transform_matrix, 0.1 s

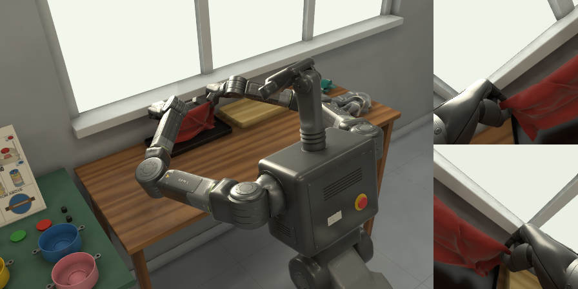R 764 -110 127, 40 0 -92, 92 0 40, 0, tips 16 40 123, 16 55 124, 7 45 63, -10 43 56, -22 41 51. L 766 122 128, 40 1 -92, -92 0 -40, 0, tips 16 -40 123, 17 -55 125, 7 -45 63, -10 -43 56, -22 -42 51. Base. Camera -550 696 937, 71 -44 -55, -56 -82 -6
right matrix: 0.001 0.917 0.398 0.764 1.000 0.001 -0.005 -0.110 -0.005 0.398 -0.917 0.127; gripper: 0.000; thumb: 0.016 0.040 0.123; index: 0.016 0.055 0.124; middle: 0.007 0.045 0.063; ring: -0.010 0.043 0.056; little: -0.022 0.041 0.051
left matrix: 0.001 -0.918 0.396 0.766 -1.000 0.002 0.006 0.122 -0.006 -0.396 -0.918 0.128; gripper: 0.000; thumb: 0.016 -0.040 0.123; index: 0.017 -0.055 0.125; middle: 0.007 -0.045 0.063; ring: -0.010 -0.043 0.056; little: -0.022 -0.042 0.051
base: 0.000 0.000 0.000

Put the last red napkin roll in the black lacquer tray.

right matrix: 0.001 0.903 0.430 0.789 1.000 0.001 -0.005 -0.109 -0.005 0.430 -0.903 0.120; thumb: 0.016 0.048 0.120; index: 0.018 0.047 0.121; little: -0.021 0.041 0.051
left matrix: 0.001 -0.904 0.428 0.789 -1.000 0.002 0.005 0.122 -0.006 -0.428 -0.904 0.120; thumb: 0.016 -0.048 0.120; index: 0.018 -0.046 0.121; ring: -0.011 -0.043 0.057; little: -0.022 -0.042 0.052
